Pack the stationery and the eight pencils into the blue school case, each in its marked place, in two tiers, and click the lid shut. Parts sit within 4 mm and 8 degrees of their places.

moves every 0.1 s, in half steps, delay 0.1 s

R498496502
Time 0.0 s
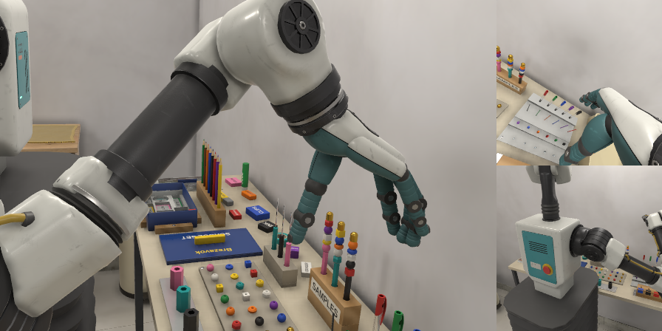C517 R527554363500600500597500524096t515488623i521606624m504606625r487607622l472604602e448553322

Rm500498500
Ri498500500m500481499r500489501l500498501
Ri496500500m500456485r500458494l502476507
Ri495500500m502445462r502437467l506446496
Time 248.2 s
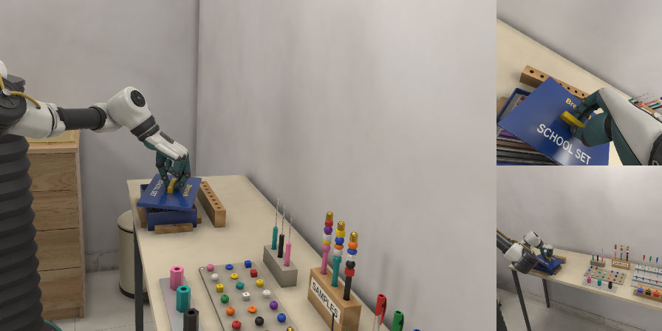C517 R453603530500600499600500510007t515536624i524558625m506557626r490542556l478541551e379547464

R480512526502468500500
R490506512
R499500504500496500500
hold
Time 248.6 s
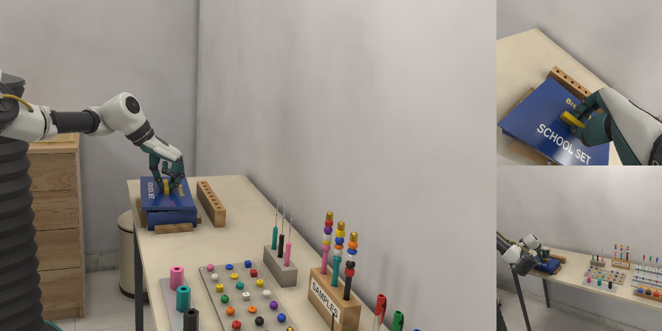C517 R450606534500600500596500529007t515536624i524558625m506557626r490542556l478541551e376548463

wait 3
R501498504
hold
Rt500520493m500488494r500501499
hold
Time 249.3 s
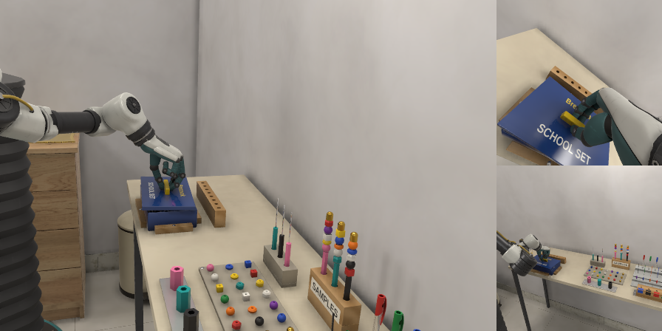C517 R450606534500600500596500529007t515536624i524558625m506557626r490542556l478541551e376548464

hold
R499498504500494498500
R497500505499490494500
R497506505499492494500
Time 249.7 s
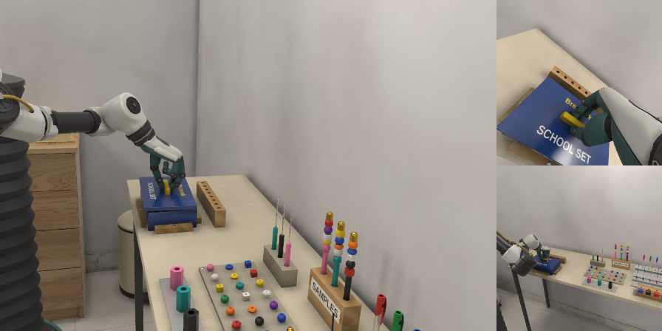C517 R450606534501600500595499530007t515536625i524558625m507557626r490543556l478541551e376548464

R498510502
R499510504
R500506502
R500506502
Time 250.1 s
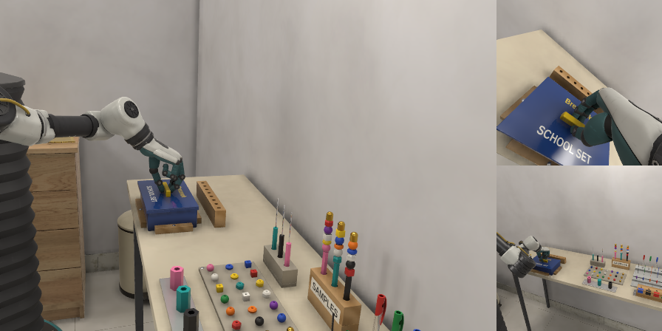C517 R450608535503600500594497534007t515536625i524558625m507557626r490543556l478541551e374550464

hold
hold
R500500502500498500500
R500498502
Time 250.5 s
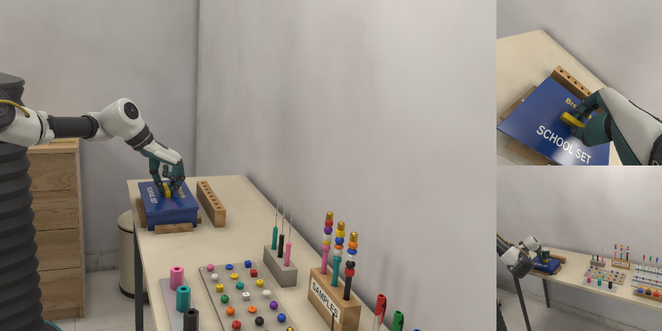C517 R450608535503600500594497534007t515535625i524557625m507557625r490543556l478541551e374550465

R500502502
R500506502
R500506502
hold
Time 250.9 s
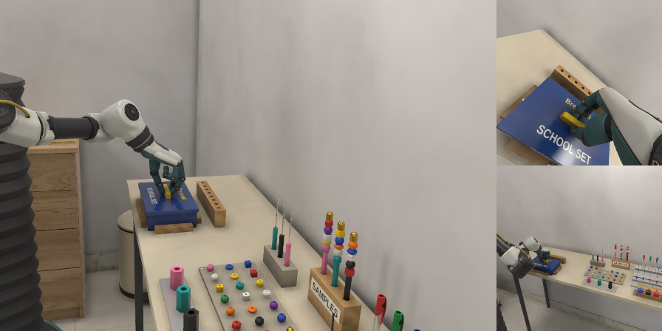C517 R450609534503600500594497534007t515535625i524557625m507557625r490543556l478541551e374550465

hold
R500504502
R500508502
R498512502
R498518500
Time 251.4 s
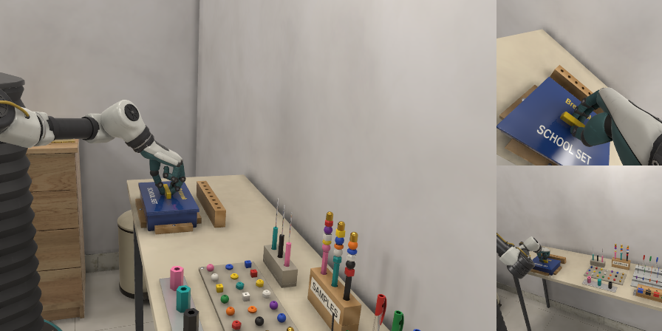C517 R450609535504600500594496534007t515535625i524557625m507557625r490543556l478541551e374551465

R500522500i499492497m498488493
R500524500t503522492m499490495
R500526500
hold
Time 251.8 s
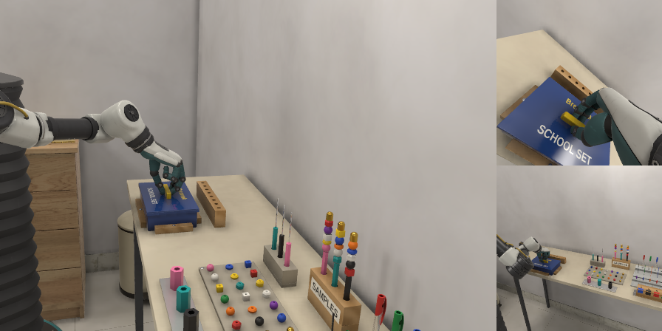C517 R450609535504600500594496535007t514536625i524558625m506557625r490543556l478541551e373551466

hold
R500518500
R500512500
R500506500
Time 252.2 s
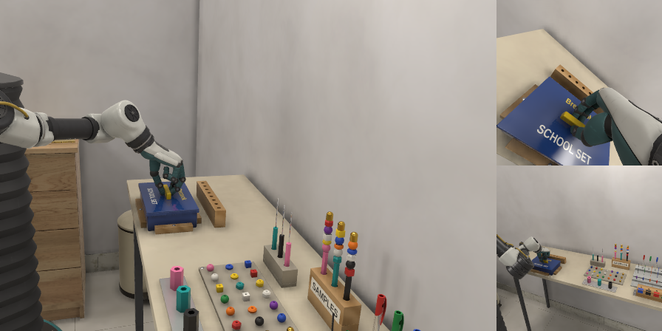C517 R450609535503600500594497535007t515536625i524558625m507557625r490543556l478541551e374551466

R498500500
hold
R498500502
hold
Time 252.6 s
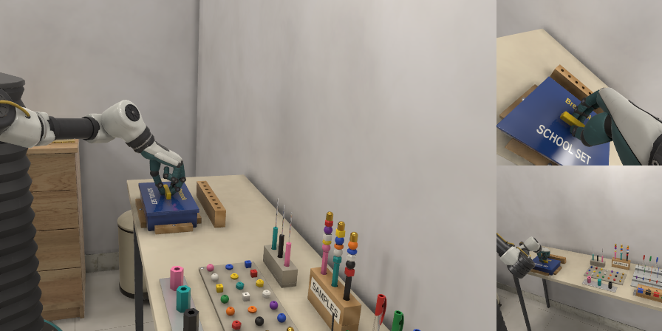C517 R450609534503600500594497534007t515536625i524558625m507557625r490543556l478541551e374550465

hold
R498496502
hold
hold
hold
